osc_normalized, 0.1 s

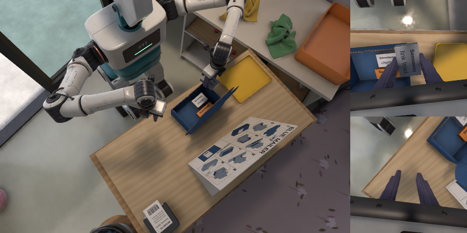R 424 -174 222, 0 0 -100, 84 54 0, 40. L 435 187 129, 0 1 -100, -11 99 1, 53. Base. Camera 682 -303 1113, -20 23 -95, 64 77 5

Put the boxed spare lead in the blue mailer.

[0.000, 0.000, 0.000, 0.000, 0.000, 0.000, 0.37, 0.017, -0.161, 0.012, 0.000, 0.004, -0.020, 0.33, 0.000, 0.000, 0.000]
